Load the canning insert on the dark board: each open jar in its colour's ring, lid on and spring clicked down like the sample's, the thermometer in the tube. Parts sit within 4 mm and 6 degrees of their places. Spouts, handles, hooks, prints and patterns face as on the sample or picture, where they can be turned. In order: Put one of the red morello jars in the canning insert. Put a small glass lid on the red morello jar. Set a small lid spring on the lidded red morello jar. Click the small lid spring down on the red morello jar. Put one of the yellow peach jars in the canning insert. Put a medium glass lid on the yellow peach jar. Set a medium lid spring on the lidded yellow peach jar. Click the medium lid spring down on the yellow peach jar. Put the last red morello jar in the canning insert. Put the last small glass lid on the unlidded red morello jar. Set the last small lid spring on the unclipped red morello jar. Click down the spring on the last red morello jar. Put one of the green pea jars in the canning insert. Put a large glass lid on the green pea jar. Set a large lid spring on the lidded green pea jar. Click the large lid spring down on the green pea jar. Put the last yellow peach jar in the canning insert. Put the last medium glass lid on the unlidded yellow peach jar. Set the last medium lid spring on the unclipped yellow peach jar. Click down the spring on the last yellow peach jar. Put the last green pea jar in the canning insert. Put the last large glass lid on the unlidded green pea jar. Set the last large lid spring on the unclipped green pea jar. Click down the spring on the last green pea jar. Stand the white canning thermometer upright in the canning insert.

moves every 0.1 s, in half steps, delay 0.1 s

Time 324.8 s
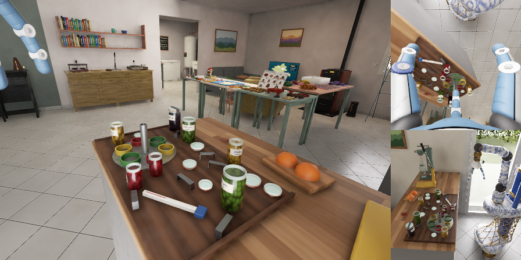C523 R435509309500600500423500564142t500418647i571541647m429541647e397471242

hold
R500494500
R500480500e500482500
R500464500e500464500
R500456500e500456500
R500456500e500458500
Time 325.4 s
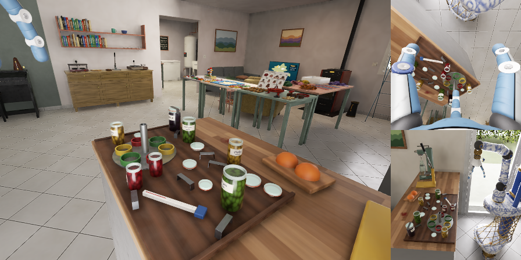C523 R435503309500600500423500564142t500418647i571541647m429541647e397467242

R500462500e500458500
R500476500e498468498
hold
hold
hold
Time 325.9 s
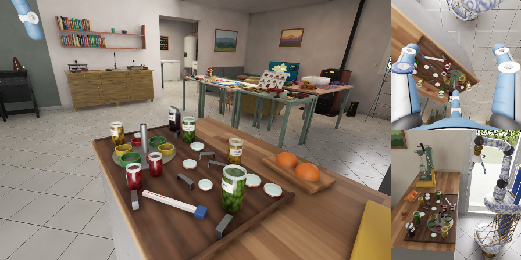C523 R435496309500600500423500564142t500418647i571541647m429541647e397458242

hold
hold
B503503498
B510510493
B518517488
B526524483
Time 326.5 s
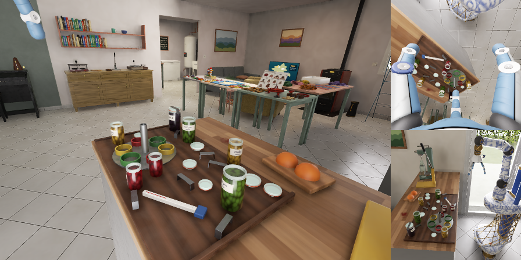C523 R436496311500600500424500565142t500418647i571541647m429541647e397458247

B532530479
B537535476
B541538474
B544540472
B546541470
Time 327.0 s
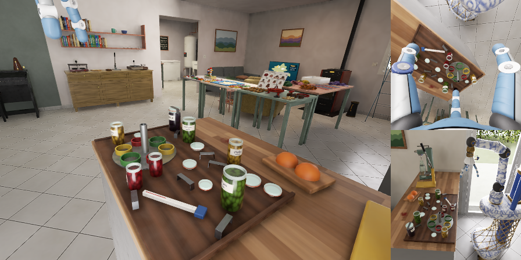C523 R441496331500600500429500571142t500418647i571541647m429541647e398458268

B545541471
B543540472
B540537474
B535532477
B530527480
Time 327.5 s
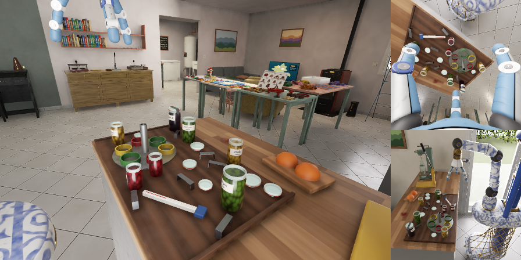C523 R453496359500600500438500578142t500418647i571541647m429541647e403458304

B523522485
B515515490
B507508495
hold
hold
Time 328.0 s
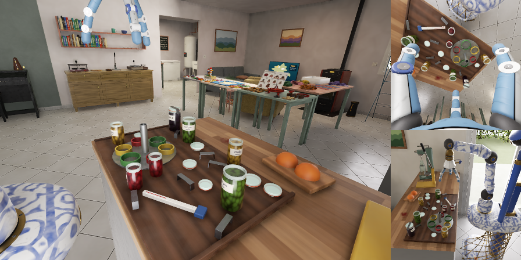C523 R458496369500600500441500581142t500418647i571541647m429541647e405458313

hold
hold
R500506498500498500500t500503500i497499500m503499500
R500516494500496500500t500509500i493496500m507496500
R502544488500494500500t500512500i490494500m510494500
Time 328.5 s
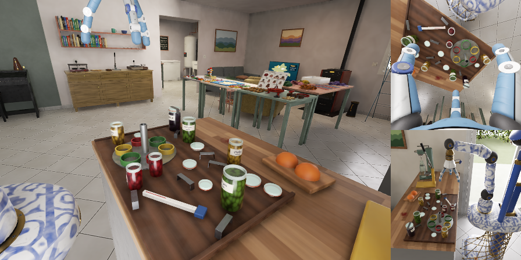C523 R458497369500600500441500581142t500419647i570540647m430540647e404458313

R502572486500492500500t500510500i491494500m509494500
R502588484500490500500t500507500i491495500m509495500
R502594484500490500500t500506500i491495500m509495500
R502596484500490500500t500505500i491495500m509495500
R500598484500490498500t500506500i491495500m509495500
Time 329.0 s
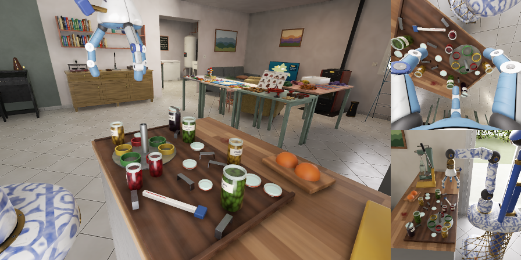C523 R459517365499600500435500576113t500434647i555532647m445532647e401458309

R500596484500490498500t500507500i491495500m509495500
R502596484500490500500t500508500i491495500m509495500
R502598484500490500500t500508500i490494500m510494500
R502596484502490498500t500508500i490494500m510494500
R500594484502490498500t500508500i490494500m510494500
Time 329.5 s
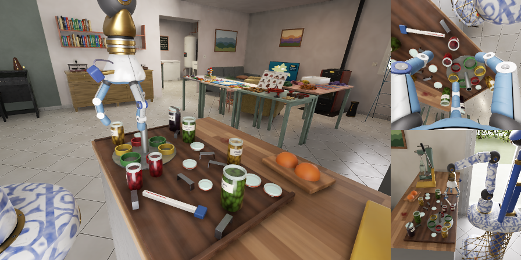C523 R459547360499600500427500568081t500446647i540523647m460523647e403458310

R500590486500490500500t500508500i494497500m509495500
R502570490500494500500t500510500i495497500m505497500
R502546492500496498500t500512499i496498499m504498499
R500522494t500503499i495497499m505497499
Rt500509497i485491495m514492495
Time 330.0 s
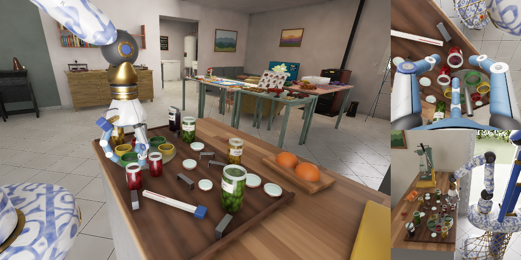C523 R460566357500600500422500563058t500460647i531518647m469518647e407458315

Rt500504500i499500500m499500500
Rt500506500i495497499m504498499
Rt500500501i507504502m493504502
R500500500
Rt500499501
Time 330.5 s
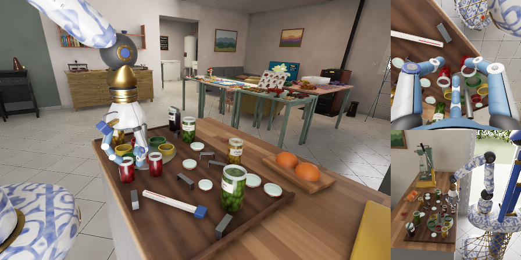C523 R460566357500600500422500563046t500467646i526515646m474515646e408458315

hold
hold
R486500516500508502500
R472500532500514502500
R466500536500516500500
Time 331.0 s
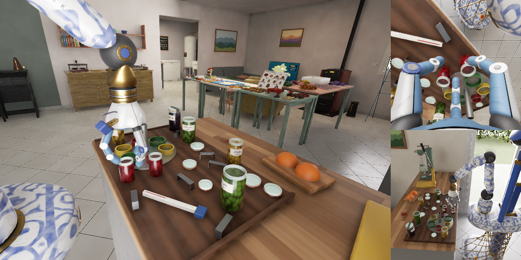C523 R458567360500600500425500566052t500466647i529517646m471517646e407458316

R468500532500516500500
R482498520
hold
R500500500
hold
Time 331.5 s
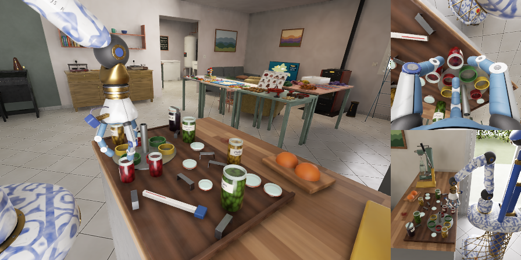C523 R452566365500600500431500572052t500466647i529517646m471517646e407458316

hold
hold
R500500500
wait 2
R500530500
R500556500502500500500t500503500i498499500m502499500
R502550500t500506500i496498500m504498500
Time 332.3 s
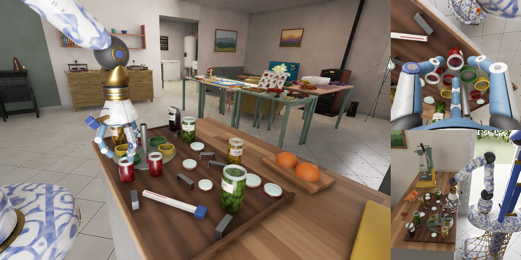C523 R452569365500600500431500572052t500466647i529517646m471517646e408459318

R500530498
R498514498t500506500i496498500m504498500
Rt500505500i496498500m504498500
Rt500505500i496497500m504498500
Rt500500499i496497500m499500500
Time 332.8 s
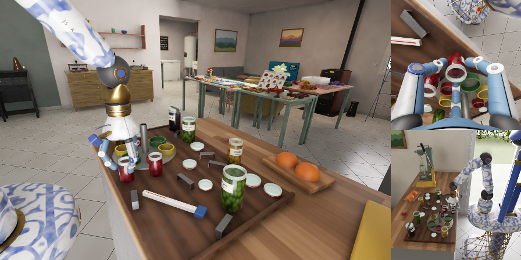C523 R452577365500600501431499572039t500474647i524514646m475515647e412460321

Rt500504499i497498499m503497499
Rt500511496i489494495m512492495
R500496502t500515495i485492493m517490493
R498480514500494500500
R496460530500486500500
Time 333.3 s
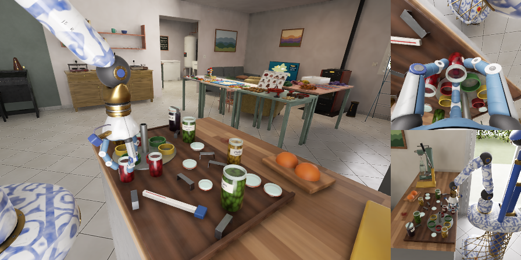C523 R452577365500600501431499572035t500476647i522513646m476514646e411460321

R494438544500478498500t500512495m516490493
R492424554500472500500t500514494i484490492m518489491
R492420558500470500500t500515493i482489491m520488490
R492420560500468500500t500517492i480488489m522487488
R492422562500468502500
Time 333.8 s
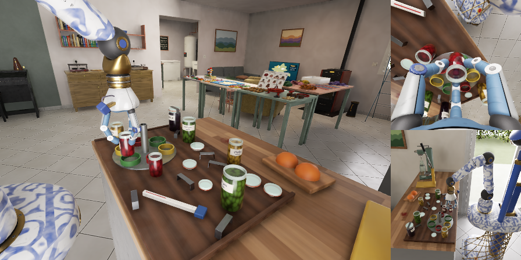C523 R450557379500600500415500553035t500477646i522513646m477514646e408459320

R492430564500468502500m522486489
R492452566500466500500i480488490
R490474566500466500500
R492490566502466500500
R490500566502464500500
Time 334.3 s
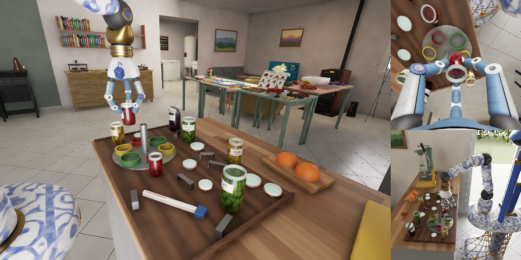C523 R448544395500600500404500527034t500477646i522513646m477514646e411460326

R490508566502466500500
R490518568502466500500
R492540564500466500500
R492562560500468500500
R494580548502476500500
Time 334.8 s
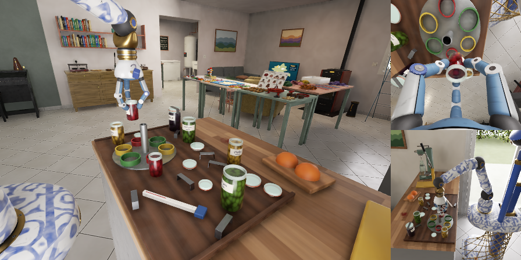C523 R445550415500600499400500490034t500477646i522513646m477514646e419468343

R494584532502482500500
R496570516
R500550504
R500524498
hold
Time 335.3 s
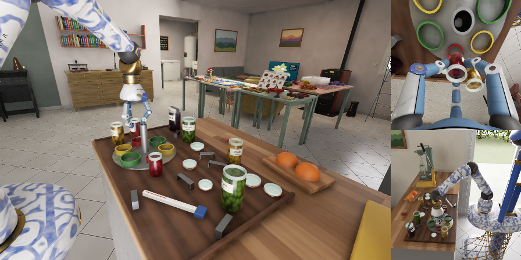C523 R444569421500600500402500479034t500477646i522513646m477514646e423472351

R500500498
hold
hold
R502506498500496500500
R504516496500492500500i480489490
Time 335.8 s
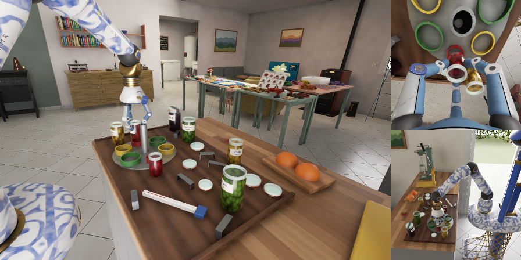C523 R444569421500600500402500478034t500477646i522513646m477514646e423472351

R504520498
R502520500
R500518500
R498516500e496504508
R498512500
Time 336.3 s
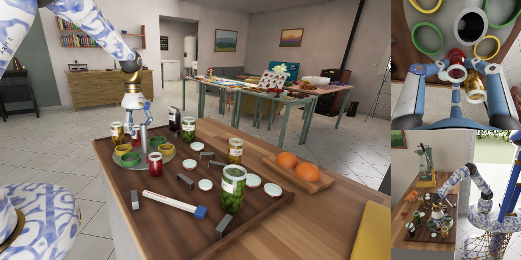C523 R445575421500600500403500476034t500477646i522513646m477514646e424474353

R500508500
R500504498
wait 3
Rt500508497i489494496m511493496
R500498500t500499500i499500500m501500500
Ri501500500m499500500
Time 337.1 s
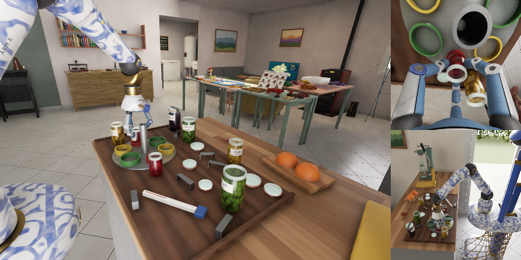C523 R444576421500600500403500476036t500476647i522513646m476515647e423474353

Rt500499500i501501500m499501500
Rt500499500i501501500m499501500
Rt500498500i502501500m498501500
Rt500492500i505503500m495502500
R500498500t500493500i505502500m496502500
R500482500i503501500m498500500
R500462502m501499500
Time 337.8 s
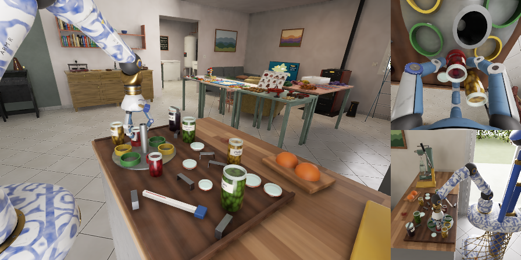C523 R444576421500600500403500476049t500468647i527516646m471517647e423474353

R498442514500504500500m501499500
R494432532500506500500
R486456556500510500500
R482492574500516500500
R484536566500514500500
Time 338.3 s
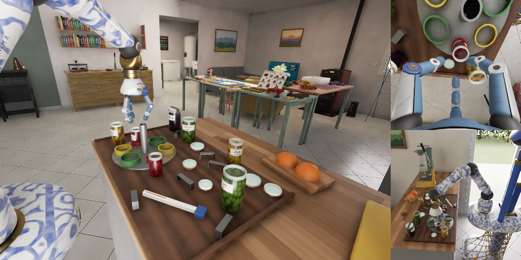C523 R443562428500600500402500481050t500467647i528516647m471516647e422474354

R490568544500510500500
R494566522
R498550508502502500500
R498528500
R500508498
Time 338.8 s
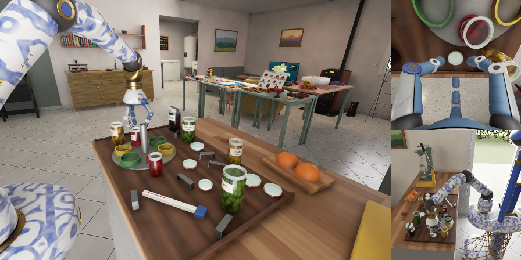C523 R440576439500600500401500489050t500467647i528516647m471516647e423484365

hold
hold
hold
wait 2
R500528500
R500554500t500503500i498499500m503499500
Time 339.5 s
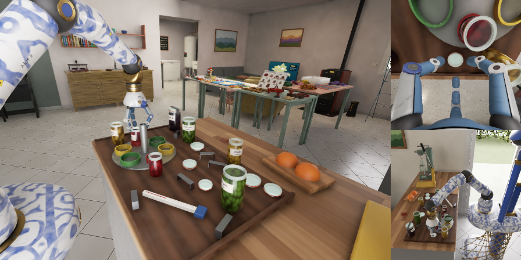C523 R440577438500600500401500489050t500467647i528516647m471516647e423484365

R502544500t500505500i496498500m505497500
R502520500t500505500
R500508498t500505500i496498500m505497500
Rt500505500i496497500m505497500
Rt500505500i496497500m505497500
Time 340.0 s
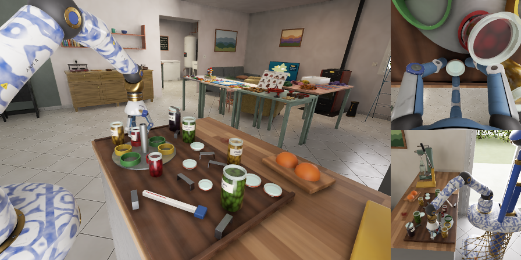C523 R440586438500600500401500489039t500472647i525514646m476514647e425487368

Rt500500499i496497500m500500499
Rt500504498i496498498m505497497
Rt500508497i491495496m510494496
R500498500t500510497i491495496m511493496
R500486500t500509497
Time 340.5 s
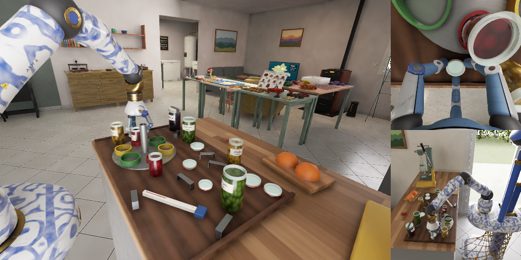C523 R440586438500600500401500489035t500474646i522513646m478513646e424487367

R500470500
R500446498
R500428496i491495496
R504424480500504500500e484466470
R508432462500508500500
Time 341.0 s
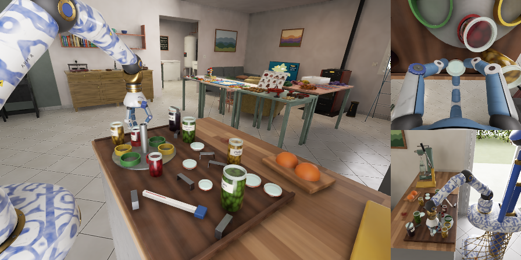C523 R440573438500600501401500489034t500475646i522513646m479513647e422481362

R510450442498512500500
R512468430498514500500t500509497i490494496m511492495
R512484440500514500500t500510496i489493495m513491494
R508496458498510502500t500512495i487492494m514491493
R506500480498504502500t500510497i489494496m512492495
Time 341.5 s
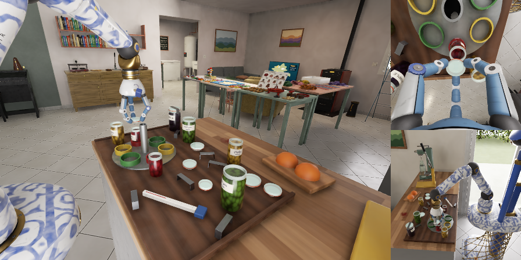C523 R443563422500600501400500501034t500475646i522513646m479512646e420471349

R502500494t500508497i491495496m509493496
hold
hold
R500514502
R500526502
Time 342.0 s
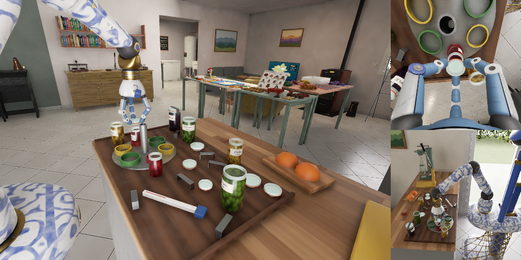C523 R444563421500600500400500502034t500475647i521513646m479512646e420471349

R500526500
R500520500
R500514500
R500510500
R500506500
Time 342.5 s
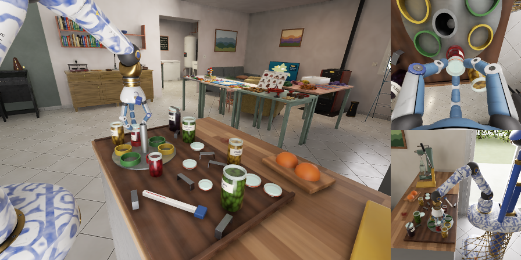C523 R444569421500600500400500502034t500475647i521513646m479512646e421472351

hold
hold
Rt500506498i494496498m507495497
R500496498t500502499i498499499m503498499
Rt500499500i501500500m499500500
Rt500499500i501501500m499501500
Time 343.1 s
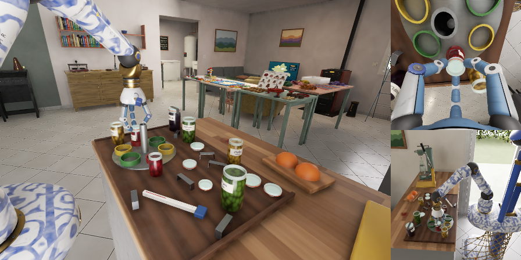C523 R444570421500600500400500502035t500474647i522513646m478512647e421472351

Rt500498500i501501500m498501500
Rt500498500i502501500m498501500
Rt500496500i504502500m496502500
Rm496502500
hold
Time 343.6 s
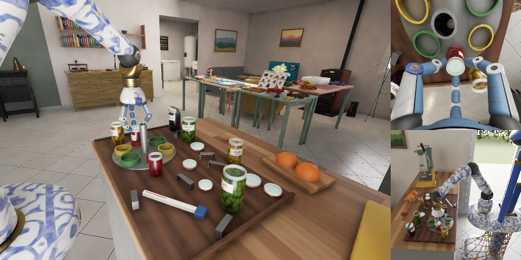C523 R444569421500600500400500502043t500470647i525515646m474515647e421472351

R500496500t500498500i502501500m498502500
R500480496t500493500i507504500m494504500
R502458486500502498500t500492500i507504500m494504500
R508438464500508498500m495503500
R512432444500514500500
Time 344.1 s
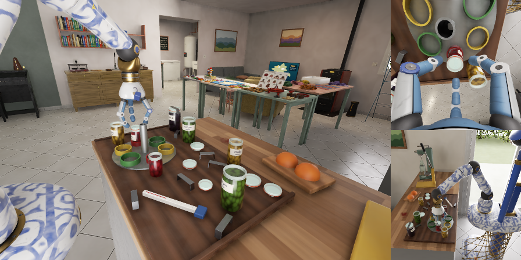C523 R444561417501600500400501504061t500461647i533519647m467519647e419469346

R514442426500518502500
R516462414498520502500
R518480406498522500500
R520494404498522500500
R520500402498522500500
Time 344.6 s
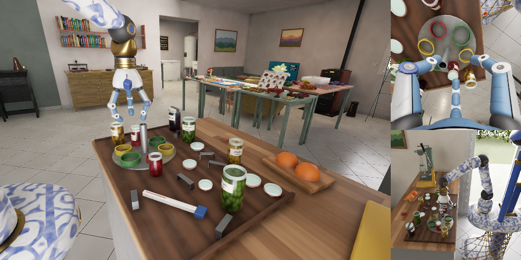C523 R449552396500600501402500522063t500460647i534520647m466520647e413462330

R520500400498524500500
R518500400498524500500
R518504402498522500500
R518516406498522500500
R518532410498520500500
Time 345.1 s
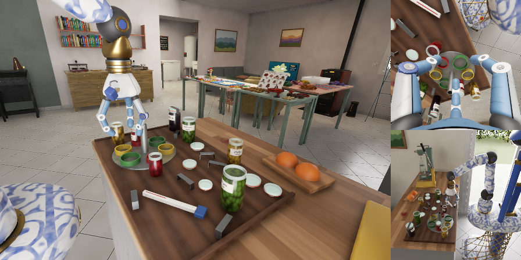C523 R455554367500600501410500545063t500460647i534520647m466520647e404458312

R516550418498518500500
R516562426498518500500
R514568430498518500500
R512566432498516500500
R510554442498512500500
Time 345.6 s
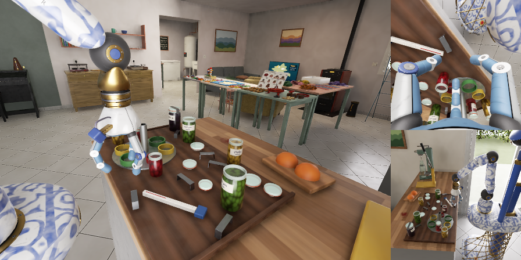C523 R459570346500600500419499559063t500460647i534520647m466520647e405458311

R508540458500510498500
R504520478500506498500
R500506494
hold
hold
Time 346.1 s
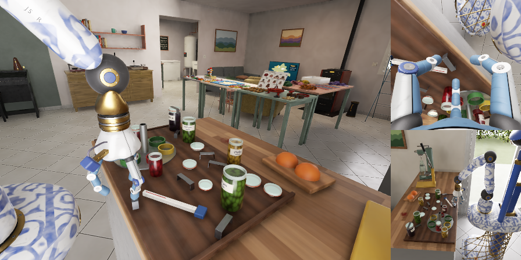C523 R460576340500600500422500563063t500460647i534520647m466520647e407458312

hold
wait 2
R502518500
R502536500
R500538500
R498530500t500503500i498499500m503498500
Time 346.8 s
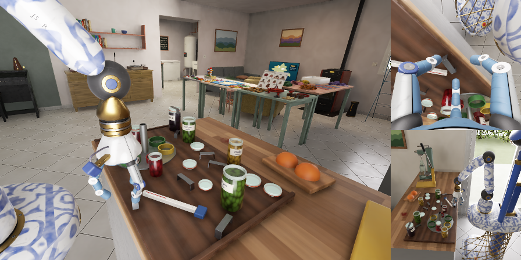C523 R460580340500600500422500563063t500460647i534520647m466520647e411459315

R500518500t500505500i496497500m505497500
R500510500t500505500
Rt500505500i496497500m504498500
Rt500503499i497498499m504498499
Rt500506498i493496498m508495497
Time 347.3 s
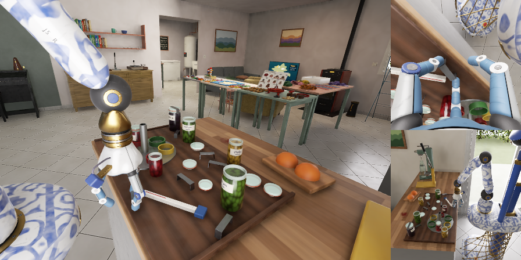C523 R460585341500600500422500563052t500466647i530517646m471517647e414459318

hold
Rt500506499i495497499
Ri498499500m504494499
R500496502t500504499m503494499
R496482516500498500500t500503499i502501500m502494499
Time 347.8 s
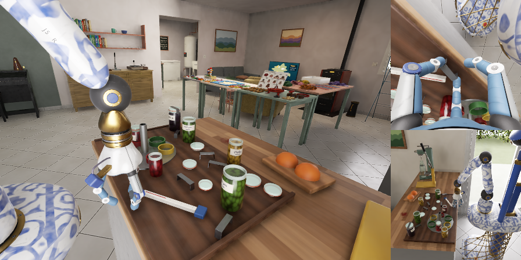C523 R460585340500600500422500563044t500468646i523513645m474518646e414459318

R492464534500496500500t500502500i503502501m501495500
R488446552500494500500t500502500i503502501m501496500
R486432562500494500500t500502500i503502501m501497500
R484428566500494502500t500501499m501498499
R484430568500494502500
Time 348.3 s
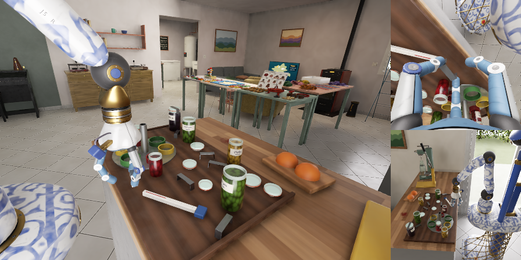C523 R458573351501600500420501560048t500467647i526515646m472517647e407458314

R484432570500494502500i502501500
R484434570502494500500t500503499i499500500m503497499
R482446576502492500500t500506499i496498499m506495498
R480462586500492502500i495497499m507495498
R480482594500492502500t500506499
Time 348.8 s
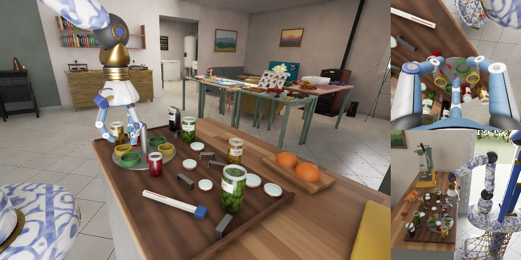C523 R453555370501600500416501554048t500467646i526515646m472517646e405458314

R478496596502490500500t500504499i499499500m505494499
R476500594502490500500t500503499i501501500m502495499
R476500594502490502500t500502499i503502500m501495499
R478502596502490502500t500502500i503502501m501496500
R478506594502492500500t500502500i503502501m501497500
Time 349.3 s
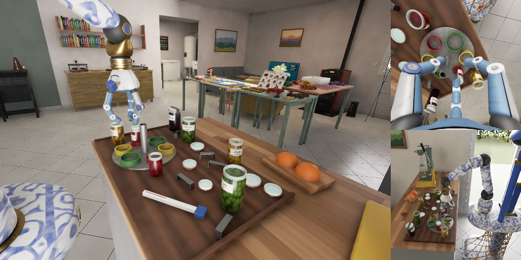C523 R446553396500600499412500547046t500467646i524514645m473517647e412461329

R478522588502492500500e514526566
R482538576502492500500
R490544548t500501499
R496542520i501501500m501498499
R498524504
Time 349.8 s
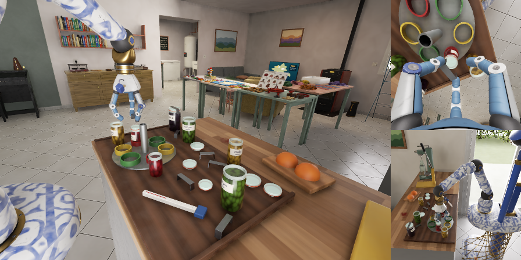C523 R441560418500600499409500541049t500467647i527516646m472517647e417468346

Rt500502500i500499500m502498499
R502500498t500505499i496498499m506496498
Rt500506499i495497499m507495498
hold
R500500500t500504499i499499500m504495499
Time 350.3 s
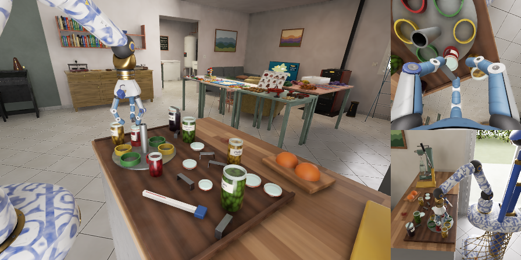C523 R441563418500600500409500541046t500467646i525515645m473517646e417469347

R500504500t500503499i502501500m501495499
R500512500t500502500i503502501m501496500
R500520500500502500500i503502501m501497500
R500522500t500502500
R500520500t500501499i502501500m501498499
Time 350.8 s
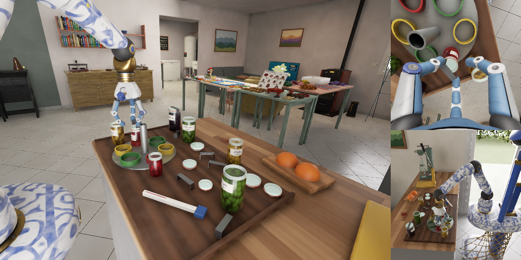C523 R440565418500600500409500541048t500467647i526515646m472517647e418470348

R500518500
R500514500
R500510500t500502500m502497499
R500506498t500505499i496498499m506495498
Rt500507499i494497499m507494498
